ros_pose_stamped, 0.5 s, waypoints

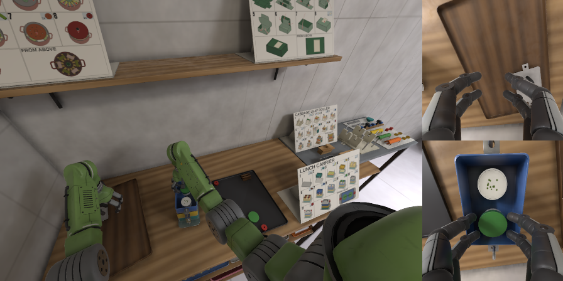R 589 -52 996, 0 0 -100, 16 99 0, 54, tips 19 -36 146, 18 34 146, -18 33 146, -18 -32 146. L 589 289 1000, 0 0 -100, 15 99 0, 40, tips 18 28 146, 18 -28 146, -18 -28 147, -18 28 147. Base. Camera 115 -27 1693, 72 -25 -65, -32 -95 0
right_pose: {position: {x: 0.5889, y: -0.0522, z: 0.9959}, orientation: {x: 0.079, y: 0.997, z: -0.001, w: 0.001}}
right_gripper: {position: 0.0535}
right_thumb: {thumb_x: 0.0185, thumb_y: -0.0359, thumb_z: 0.1464}
right_index: {index_x: 0.0184, index_y: 0.0337, index_z: 0.1462}
right_middle: {middle_x: -0.0184, middle_y: 0.0334, middle_z: 0.1461}
right_ring: {ring_x: -0.0184, ring_y: -0.0321, ring_z: 0.1460}
left_pose: {position: {x: 0.5886, y: 0.2894, z: 0.9999}, orientation: {x: -0.077, y: -0.997, z: 0.002, w: 0.000}}
left_gripper: {position: 0.0396}
left_thumb: {thumb_x: 0.0184, thumb_y: 0.0281, thumb_z: 0.1464}
left_index: {index_x: 0.0184, index_y: -0.0276, index_z: 0.1465}
left_middle: {middle_x: -0.0184, middle_y: -0.0277, middle_z: 0.1466}
left_ring: {ring_x: -0.0184, ring_y: 0.0279, ring_z: 0.1465}
base: {forward: 0.0000, left: 0.0000, turn_left: 0.000}

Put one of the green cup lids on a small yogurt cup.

right_pose: {position: {x: 0.5889, y: -0.0522, z: 1.0139}, orientation: {x: 0.083, y: 0.997, z: 0.000, w: 0.002}}
right_gripper: {position: 0.0601}
right_thumb: {thumb_x: 0.0185, thumb_y: -0.0361, thumb_z: 0.1464}
right_index: {index_x: 0.0184, index_y: 0.0405, index_z: 0.1467}
right_middle: {middle_x: -0.0184, middle_y: 0.0413, middle_z: 0.1465}
right_ring: {ring_x: -0.0184, ring_y: -0.0441, ring_z: 0.1465}
left_pose: {position: {x: 0.5893, y: 0.2892, z: 0.9994}, orientation: {x: -0.077, y: -0.997, z: 0.002, w: 0.000}}
left_gripper: {position: 0.0401}
left_thumb: {thumb_x: 0.0184, thumb_y: 0.0283, thumb_z: 0.1464}
left_index: {index_x: 0.0184, index_y: -0.0279, index_z: 0.1466}
left_middle: {middle_x: -0.0184, middle_y: -0.0280, middle_z: 0.1467}
left_ring: {ring_x: -0.0184, ring_y: 0.0284, ring_z: 0.1467}
base: {forward: -0.0001, left: 0.0000, turn_left: 0.000}
